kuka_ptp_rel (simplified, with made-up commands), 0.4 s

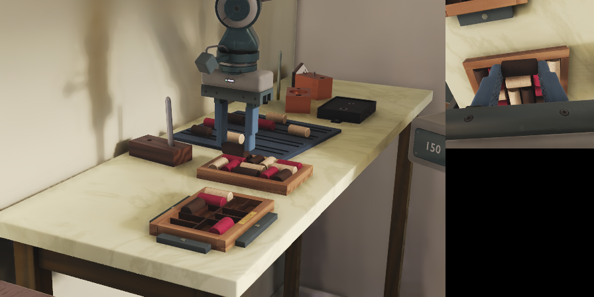R joints -4 40 -33 101 27 48 -66, 549 -180 903, 0 0 -100, 41 -91 0, 43. Torso joints 512. Base. Camera 1238 738 1248, -56 -77 -30, -81 58 2

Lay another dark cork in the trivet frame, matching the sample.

PTP_REL {A1 -3.67, A2 7.44, A3 0.63, A4 -14.59, A5 0.76, A6 6.98, A7 7.64}
GRIP(36.7)
